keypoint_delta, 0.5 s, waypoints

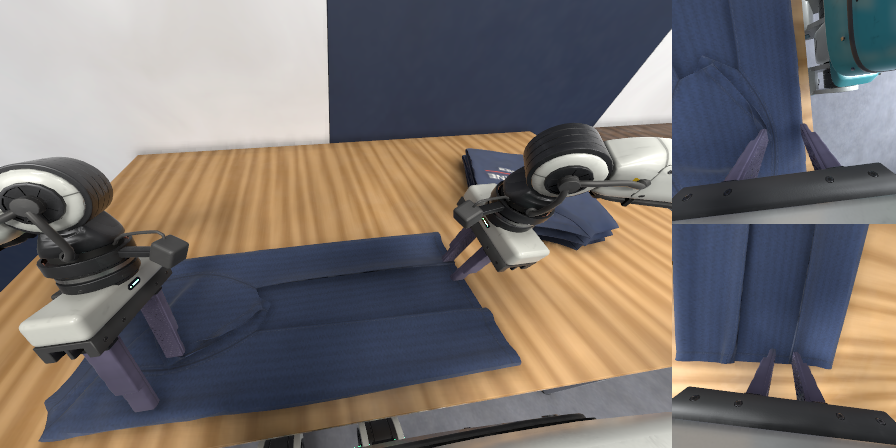R 238 379 259, -3 99 15, -14 -16 98, 30. L -246 368 75, 4 93 -35, 13 -36 -92, 60. Base. Head -8 45. Camera 408, 0 71 71, 100 0 0

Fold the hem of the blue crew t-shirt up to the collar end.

R499494497504497479503506480 L508498464500492490500500487 B500500500
